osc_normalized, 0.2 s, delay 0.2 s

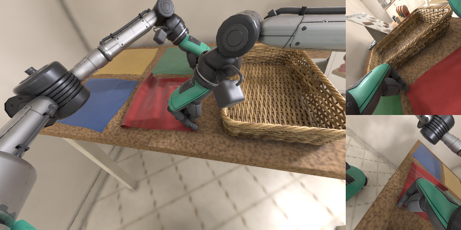R 447 106 810, 1 -14 -99, -14 98 -14, 0, tips 8 56 118, 20 34 118, 6 47 63, -10 43 56, -22 42 51. L 665 137 811, 0 0 -100, -15 99 0, 0, tips 8 -54 120, 20 -36 119, 6 -48 67, -10 -43 56, -22 -42 51. Base. Head 22 28. Camera 241 35 1097, 59 33 -73, 35 -93 -14

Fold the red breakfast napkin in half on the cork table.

[0.005, 0.011, 0.058, 0.029, 0.005, 0.001, 1.00, 0.000, 0.000, 0.000, 0.000, 0.000, 0.000, 0.000, 0.000, 0.000, 0.000, 0.000, 0.000, 0.000, 0.000, 0.000, -0.004, 0.003, 0.068, 0.000, 0.000, 0.000, 1.00, 0.000, 0.000, 0.000, 0.000, 0.000, 0.000, 0.000, 0.000, 0.000, 0.000, 0.000, 0.000, 0.000, 0.000, 0.000, 0.000, 0.000, 0.000, 0.000, 0.000]
